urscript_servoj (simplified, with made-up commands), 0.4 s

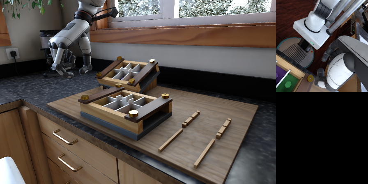R joints -28 18 88 -43 139 144, 424 213 181, 1 1 -100, -98 -19 -1, 13, tips 24 42 154, 25 91 156, 9 62 104, -14 56 91, -31 57 82. Torso joints 520. Base. Camera 147 -382 334, 65 68 -33, 71 -70 -3
servoj([-0.4850, 0.3088, 1.5415, -0.7469, 2.4307, 2.5054])
rq_move(230)
set_thumb([0.024, 0.042, 0.154])
set_index([0.025, 0.091, 0.156])
set_middle([0.009, 0.062, 0.104])
set_ring([-0.014, 0.056, 0.091])
set_little([-0.031, 0.057, 0.082])
set_torso([0.520])
set_base([0.000, 0.000, 0.0000])

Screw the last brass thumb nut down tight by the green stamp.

servoj([-0.4864, 0.2503, 1.5483, -0.8444, 2.5609, 2.4223])
set_index([0.025, 0.090, 0.156])
set_middle([0.008, 0.062, 0.105])
set_ring([-0.014, 0.057, 0.093])
set_little([-0.030, 0.056, 0.083])
